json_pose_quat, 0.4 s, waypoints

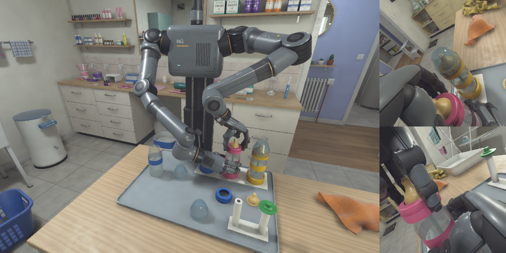R 424 227 79, -64 64 -43, 71 70 -1, 54, tips 17 12 124, 27 83 125, 6 83 124, -14 42 57. L 422 236 155, 0 0 -100, 38 -92 1, 54, tips 16 -6 123, 26 -76 125, 6 -76 124, -14 -43 56. Camera 1073 185 550, -88 -19 -44, -21 98 0
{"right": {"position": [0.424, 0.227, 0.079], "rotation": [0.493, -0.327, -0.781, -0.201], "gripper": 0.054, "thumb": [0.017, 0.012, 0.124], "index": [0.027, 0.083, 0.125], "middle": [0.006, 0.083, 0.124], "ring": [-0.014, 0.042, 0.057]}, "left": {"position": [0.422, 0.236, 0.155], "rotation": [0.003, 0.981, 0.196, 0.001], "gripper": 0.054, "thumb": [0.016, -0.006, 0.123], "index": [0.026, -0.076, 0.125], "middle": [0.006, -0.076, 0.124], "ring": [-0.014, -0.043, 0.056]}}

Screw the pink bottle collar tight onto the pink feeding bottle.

{"right": {"position": [0.424, 0.225, 0.078], "rotation": [0.492, -0.326, -0.782, -0.202], "gripper": 0.040, "thumb": [0.021, 0.057, 0.110], "index": [0.025, 0.057, 0.121], "middle": [0.006, 0.061, 0.118]}, "left": {"position": [0.423, 0.237, 0.156], "rotation": [-0.004, 0.980, 0.198, 0.001], "gripper": 0.055, "thumb": [0.016, -0.004, 0.123], "index": [0.026, -0.078, 0.125], "middle": [0.006, -0.078, 0.124], "ring": [-0.014, -0.043, 0.057]}}
